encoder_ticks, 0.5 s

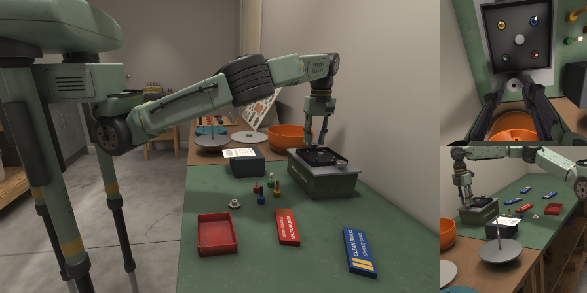R joints 27 112 -96 69 -67 93 138, 830 93 130, 0 0 -100, -99 11 0, 34. Torso joints 617. Base. Camera 431 -610 382, 9 93 -35, 99 -10 -2
2356,3321,959,2836,1281,3102,3619,34,617,0,0,2048

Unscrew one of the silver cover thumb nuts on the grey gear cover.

2356,3327,948,2838,1289,3095,3739,18,617,0,0,2048
